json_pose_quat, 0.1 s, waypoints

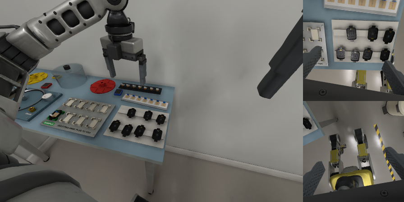R 267 -97 334, 0 0 -100, 0 -100 0, 110. L 397 259 199, 0 0 -100, 0 -100 0, 110. Base. Head 25 42. Camera 116 35 406, 67 31 -67, 42 -91 0
{"right": {"position": [0.267, -0.097, 0.334], "rotation": [0.001, -1.000, 0.001, 0.000], "gripper": 0.110}, "left": {"position": [0.397, 0.259, 0.199], "rotation": [0.001, 1.000, 0.000, -0.002], "gripper": 0.110}, "base": [0.000, 0.000, 0.000], "head": [0.437, 0.735]}

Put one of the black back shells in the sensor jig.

{"left": {"position": [0.401, 0.244, 0.183], "rotation": [0.004, 1.000, 0.001, -0.003], "gripper": 0.070}, "head": [0.433, 0.733]}
